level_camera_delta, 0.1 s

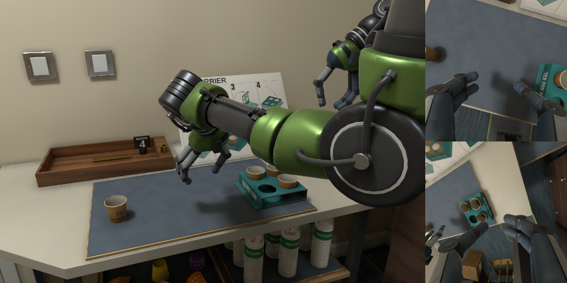R 305 192 774, -20 98 1, 98 20 1, 26, tips 0 -22 146, 12 21 146, -12 21 146. L -32 328 653, -19 92 34, 88 1 48, 60, tips 0 39 145, 12 -38 146, -12 -38 146. Base. Camera 1257, -1 36 93, 100 2 0

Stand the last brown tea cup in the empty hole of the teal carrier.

R500500500t500500500i500500500m500500500 L429500485500481500501t500500500i500500500m500500500
